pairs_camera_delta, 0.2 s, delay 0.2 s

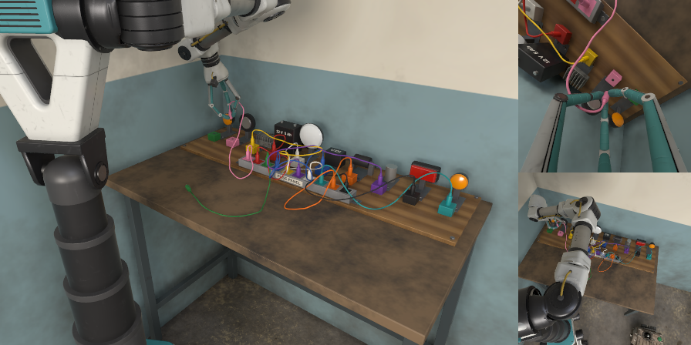R -101 -209 1447, 27 75 61, -85 -11 51, 6, tips 0 -7 198, 12 7 199, -7 4 198. Base. Camera 608, -1 -89 -46

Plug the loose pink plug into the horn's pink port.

position x=+4 y=+11 z=+12 rotation rx=-0.2 ry=-1.5 rz=-2.2 grip=+1 thumb thumb_x=+0 thumb_y=+13 thumb_z=-5 index index_x=-21 index_y=-12 index_z=-9 middle middle_x=+18 middle_y=-10 middle_z=-8 | base forward=+0 left=+0 turn_left=+0.0
